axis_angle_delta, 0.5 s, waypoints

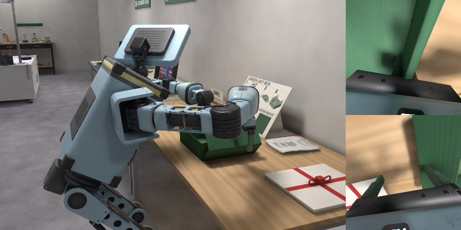R 499 -263 910, 1 4 -100, 1 100 4, 110. L 495 121 816, 0 1 -100, -1 100 1, 9. Base. Camera -182 -1409 1404, 30 91 -27, 95 -32 -1

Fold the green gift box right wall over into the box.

right position: 0.0 4.9 1.6; rotation: 0.92 0.15 -0.35 0.2; gripper: 11.0
left position: -0.2 0.1 -0.9; rotation: 1.00 0.07 -0.02 2.4; gripper: 0.1
base: 0.0 0.0 0.0
